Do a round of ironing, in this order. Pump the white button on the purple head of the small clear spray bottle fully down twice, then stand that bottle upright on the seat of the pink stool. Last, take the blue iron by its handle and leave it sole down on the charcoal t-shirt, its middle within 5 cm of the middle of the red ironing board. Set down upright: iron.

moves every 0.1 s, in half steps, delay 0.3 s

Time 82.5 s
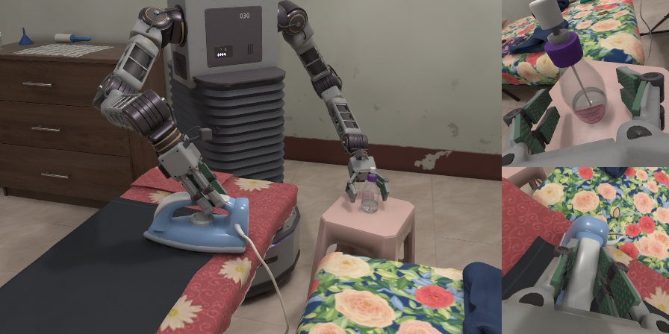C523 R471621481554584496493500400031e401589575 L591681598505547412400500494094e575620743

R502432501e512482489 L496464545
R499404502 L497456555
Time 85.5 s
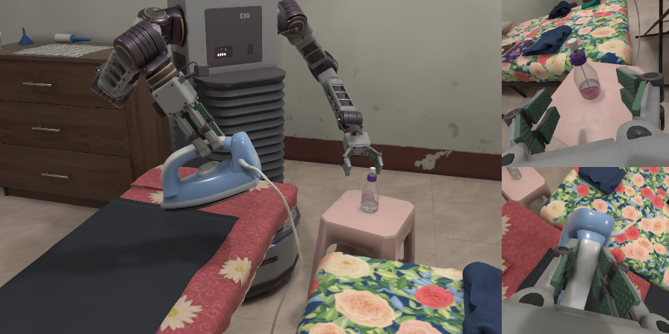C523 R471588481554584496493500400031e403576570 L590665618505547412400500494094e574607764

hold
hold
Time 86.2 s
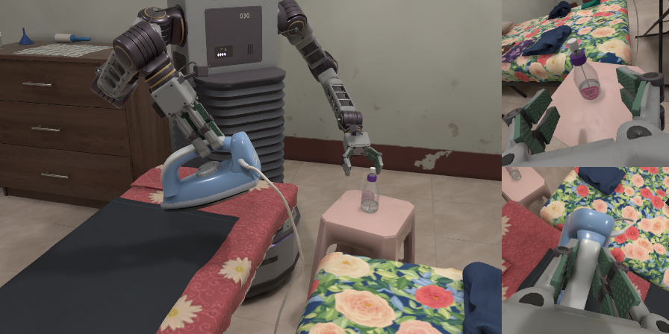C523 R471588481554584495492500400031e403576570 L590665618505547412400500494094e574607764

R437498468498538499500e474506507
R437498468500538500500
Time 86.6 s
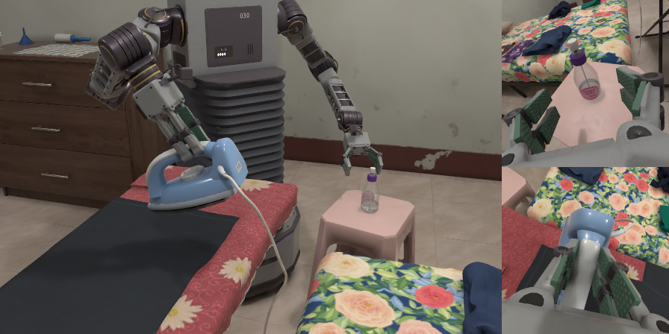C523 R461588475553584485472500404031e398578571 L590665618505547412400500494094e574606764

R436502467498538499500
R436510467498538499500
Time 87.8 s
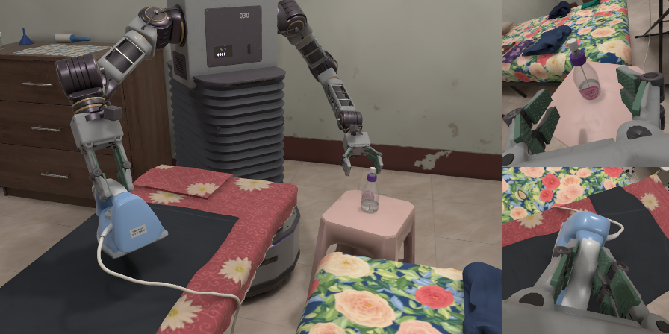C523 R426602455529584454415501447031e387581576 L590665618505547412400501494094e574607764

R514518483
R515520481
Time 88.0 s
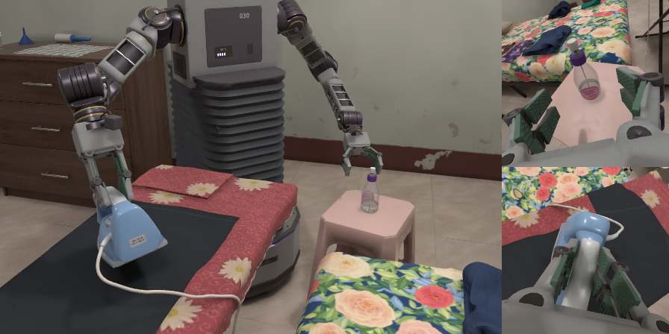C523 R427606454528584453414500449031e388582576 L590665618505547412400500494094e574607764

R514520483
R513520484
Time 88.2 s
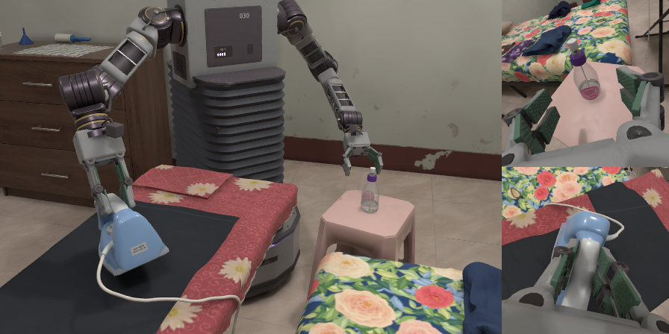C523 R428609452528584453414500449031e390582575 L590665618505547412400501494094e574607764

R512520486
R511518488
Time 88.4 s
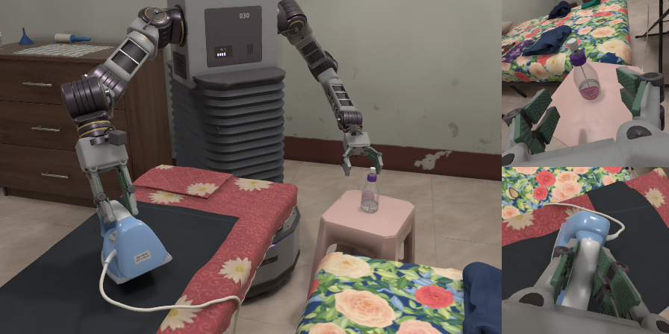C523 R429612449528584453414501448031e394581574 L590665618505547412400500494094e574607764

R508516491
R507514493
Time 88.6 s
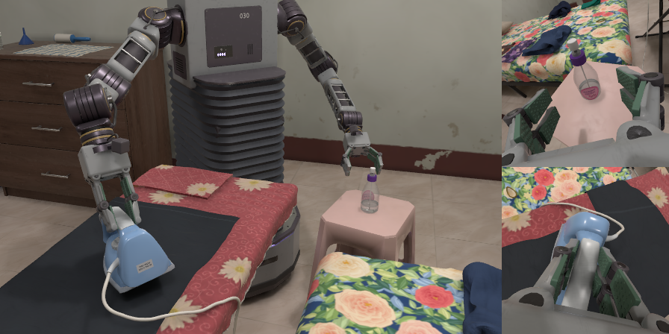C523 R430615447528584454414500449031e397580573 L590665618505547412400500494094e574607764

R505514496
R503514499
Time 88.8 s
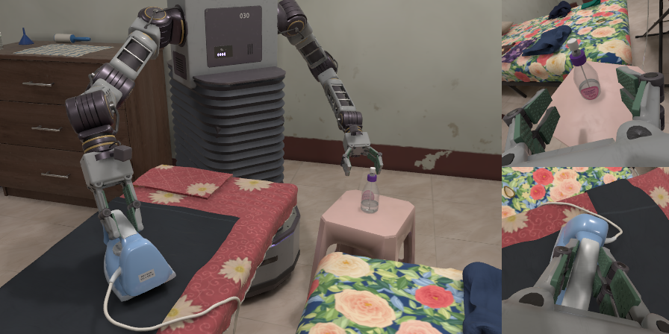C523 R432618446528584454414501449031e399580572 L590665618505547412400500494094e574607764

R500510500
hold
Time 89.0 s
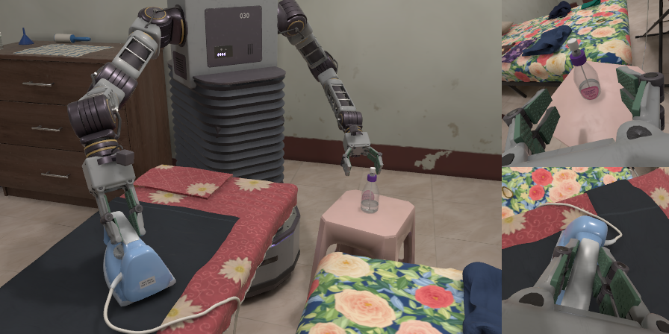C523 R433619444528583453414500449031e402579571 L590665618505547412400500494094e574607764

hold
hold
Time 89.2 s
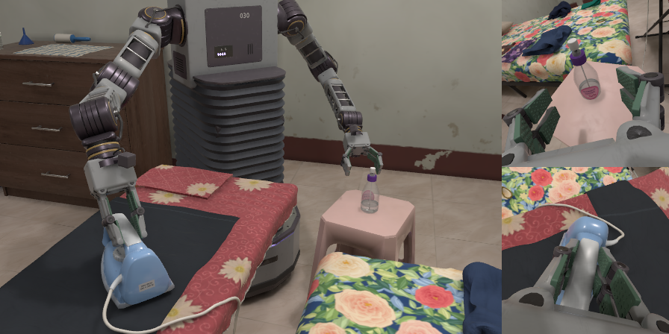C523 R433620444528583452414500449031e402579571 L590665618505547412400500494094e574607763

R498504503
R499504502502500501540
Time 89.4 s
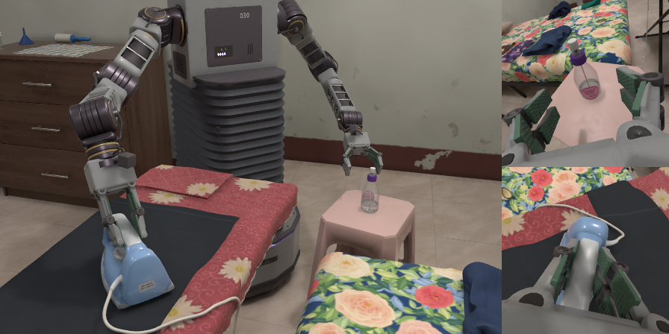C523 R433620444528583452414500449030e403578571 L590665618505547412400500494094e574607763

R499504502502500501540
R498502503502500501540
R498494503500500500530
L501496503
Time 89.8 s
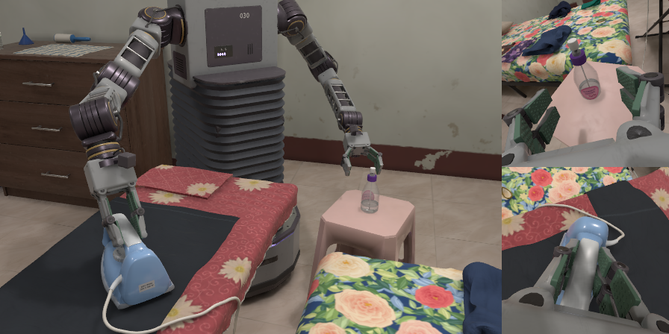C523 R433620444528583452414500449032e403578570 L590665618505547412400500494094e574607763

R499496504
R499496504
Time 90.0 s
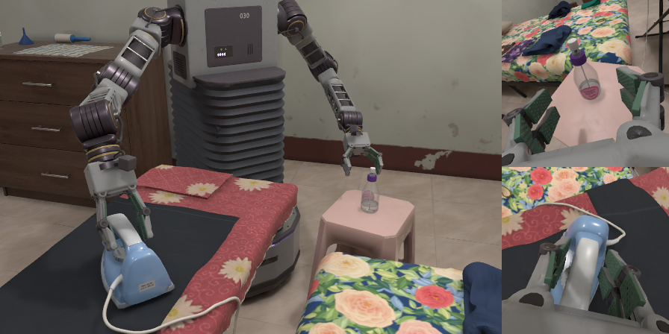C523 R433621443528584453414500449064e403578570 L590665618505547412400500494094e574607763

R497488508
R495474511
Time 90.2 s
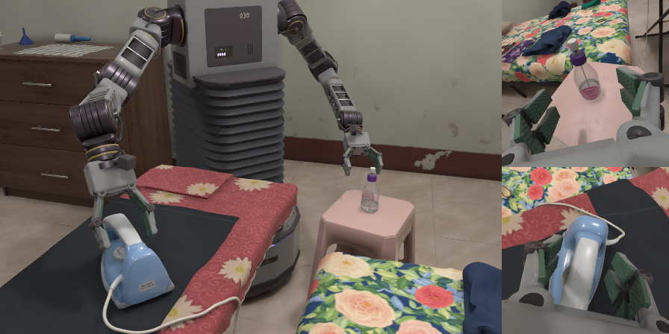C523 R433621443528584453414500449075e403578570 L590665618505547412400500494094e574606764

R491454518
R486434524
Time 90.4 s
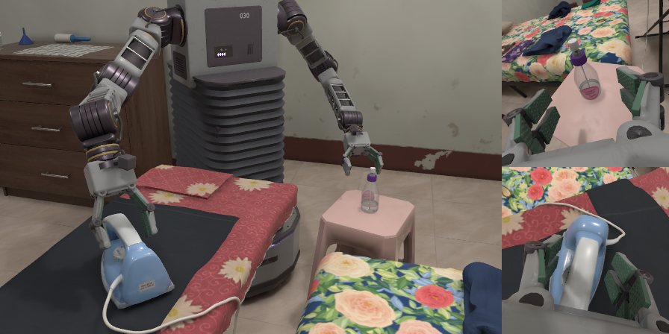C523 R433621444528584453414500449075e403578570 L590665618505547412400500494094e574606764

R482418531
R482414534
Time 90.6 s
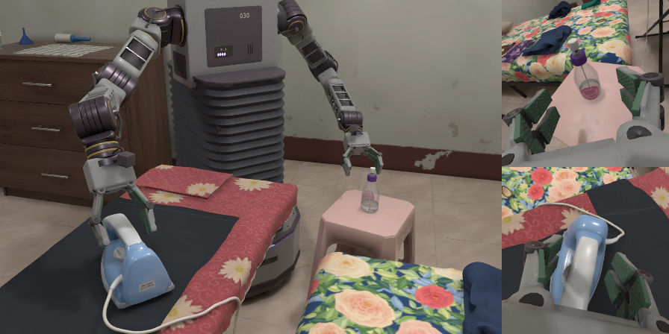C523 R432619444528584453414500449075e401579571 L590665618505547412400500494094e574606764

R484416530e478492504
R484424528
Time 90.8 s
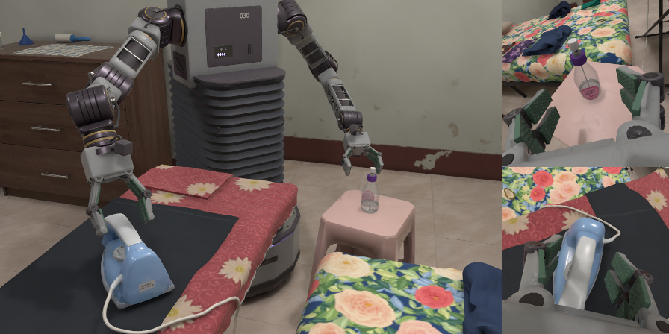C523 R431613446528584453414499449075e397579572 L590665618505547412400500494094e574606764

R488444521
R493464514
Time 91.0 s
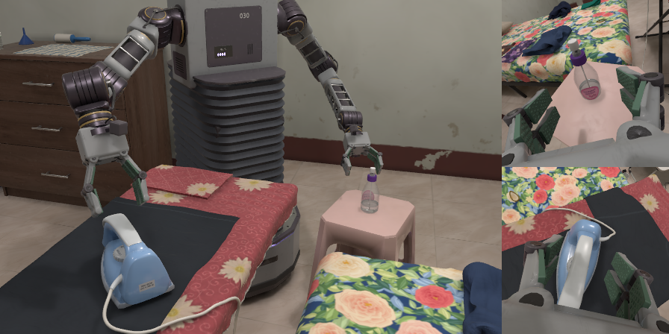C523 R429604450528583452414499449075e392579573 L590665618505547412400500494094e574606764

R497482508
hold
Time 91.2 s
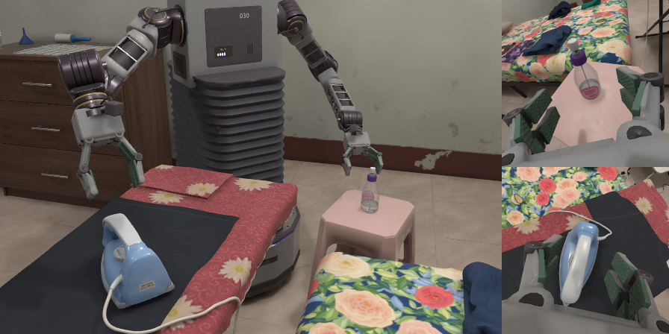C523 R428596453528583452414499449075e390578574 L590665618505547412400500494094e574606764

hold
hold
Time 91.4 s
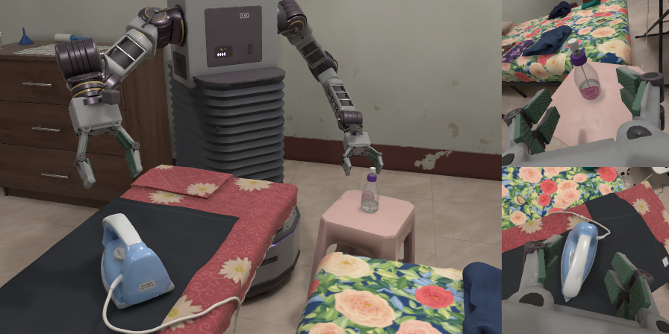C523 R427593454528584453414500449075e389577574 L590665618505547412400500494094e574607764

hold
hold
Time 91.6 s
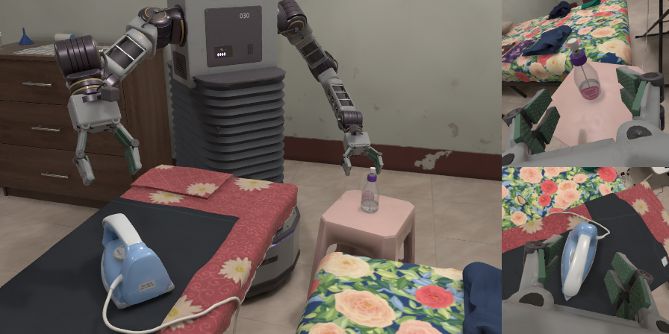C523 R427592454528584453414500449075e388577574 L590665618505547412400500494094e574607763

hold
hold
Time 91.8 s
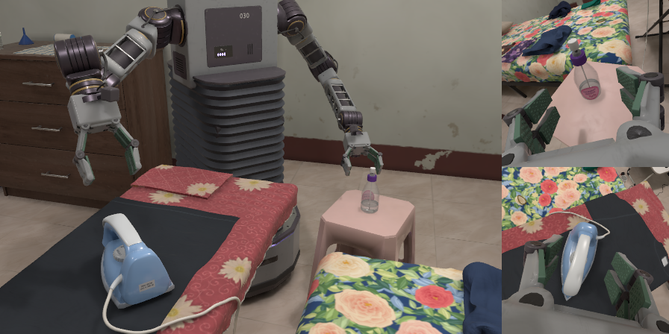C523 R427592454528584453414500449075e388577574 L590665618505547412400500494094e574607764

hold
hold
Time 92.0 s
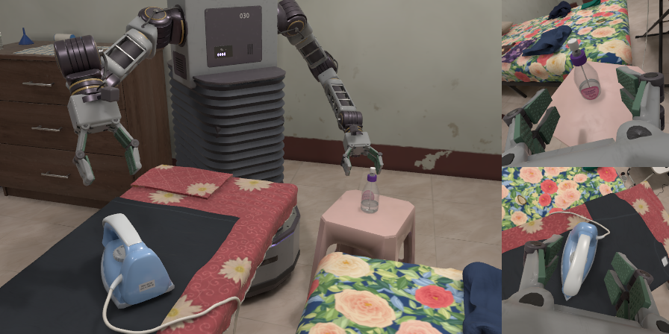C523 R427592454528584453414500449075e388577574 L590665618505547412400500494094e574607764

hold
hold
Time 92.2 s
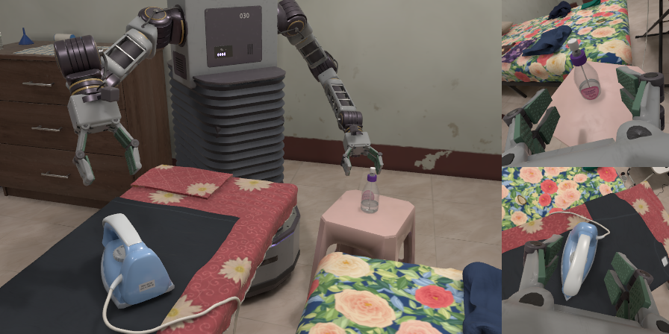C523 R427592454528584453414500449075e388577574 L590665618505547412400500494094e574607764

done
